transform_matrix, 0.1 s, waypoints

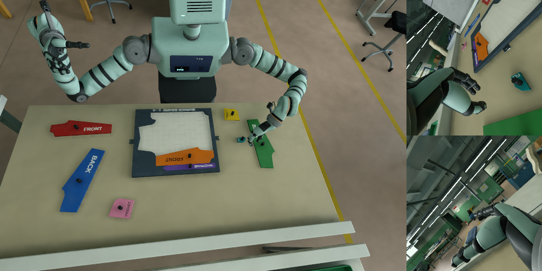R 372 -349 1268, 39 91 10, 92 -40 3, 81, tips 13 -10 103, 18 89 104, 3 89 105. L 490 258 909, 25 1 -97, -36 93 -8, 24, tips 12 -21 104, 19 -57 106, 5 -58 105. Base. Camera 852 -103 1692, -46 15 -88, 12 99 11
right matrix: -0.072 0.917 0.392 0.372 -0.082 -0.397 0.914 -0.349 0.994 0.033 0.103 1.268; gripper: 0.081; thumb: 0.013 -0.010 0.103; index: 0.018 0.089 0.104; middle: 0.003 0.089 0.105
left matrix: -0.899 -0.361 0.249 0.490 -0.369 0.929 0.012 0.258 -0.235 -0.081 -0.969 0.909; gripper: 0.024; thumb: 0.012 -0.021 0.104; index: 0.019 -0.057 0.106; middle: 0.005 -0.058 0.105
base: 0.000 0.000 0.000

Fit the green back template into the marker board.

right matrix: -0.071 0.917 0.393 0.372 -0.082 -0.398 0.914 -0.349 0.994 0.033 0.103 1.267
left matrix: -0.853 -0.477 0.211 0.486 -0.484 0.875 0.020 0.276 -0.194 -0.085 -0.977 0.906; thumb: 0.012 -0.021 0.105
base: 0.000 0.000 0.001
